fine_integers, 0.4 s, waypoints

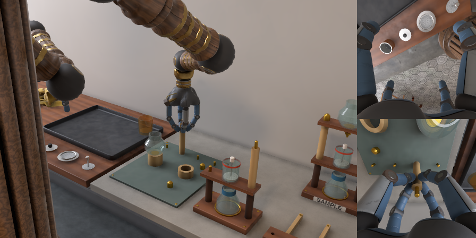R 775 -176 891, 0 0 -100, 87 49 0, 17, tips 0 -17 178, 18 0 178, 1 20 178, -19 0 179. L 560 332 995, 0 0 -100, 0 -100 0, 195, tips 0 110 179, 110 0 179, 0 -110 179, -110 0 179. Base. Camera -626 -664 1592, 86 31 -41, 35 -94 2
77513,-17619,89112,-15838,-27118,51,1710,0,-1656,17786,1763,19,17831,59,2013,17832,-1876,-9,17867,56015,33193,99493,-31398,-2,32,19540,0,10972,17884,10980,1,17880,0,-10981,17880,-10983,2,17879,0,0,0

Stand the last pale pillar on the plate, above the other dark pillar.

76576,-17967,93112,-15856,-27139,-45,259,0,577,16317,-1608,-2,15438,-44,-1304,15523,1617,-4,15366,55954,33152,99533,-31407,0,12,19540,0,10972,17884,10980,1,17880,0,-10981,17880,-10983,2,17879,-51,-31,0
